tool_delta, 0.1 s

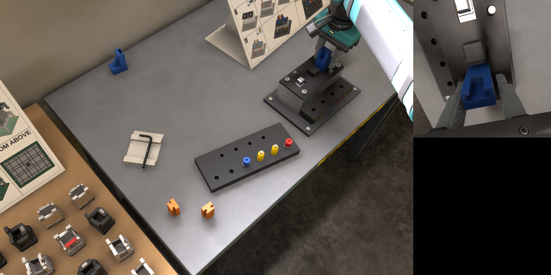R 319 718 714, 0 100 0, -67 0 74, 38. Camera 823, 0 84 54, 100 0 0

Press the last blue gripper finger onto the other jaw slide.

R499500482
